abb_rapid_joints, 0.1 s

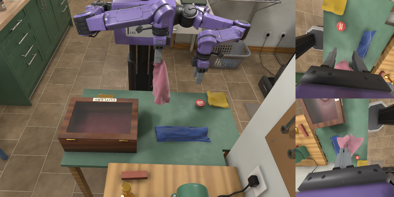R joints 104 6 103 88 -36 -131 41, 433 71 362, 14 -1 -99, -99 -1 -14, 3. L joints 66 76 123 129 -49 -122 3, 406 284 236, 8 0 -100, 100 0 8, 49. Torso joints 845. Base. Camera 1200 9 931, -68 2 -73, -1 100 4
T_ROB_R: MoveAbsJ [104.3,6.0,102.7,88.0,-36.3,-130.8,40.5], vmax, fine, tool0;
T_ROB_R: g_MoveTo 2.7;
T_ROB_L: MoveAbsJ [66.1,76.0,123.3,129.0,-49.4,-122.1,3.3], vmax, fine, tool0;
T_ROB_L: g_MoveTo 48.7;
Set_torso [845.1];
Set_base [0.0,0.0,0.0];

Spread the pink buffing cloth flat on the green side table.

T_ROB_R: MoveAbsJ [103.9,2.6,103.1,83.5,-38.0,-130.9,39.2], vmax, fine, tool0;
T_ROB_R: g_MoveTo 3.8;
T_ROB_L: MoveAbsJ [65.4,77.4,123.5,127.6,-49.9,-121.5,0.4], vmax, fine, tool0;
Set_torso [844.0];
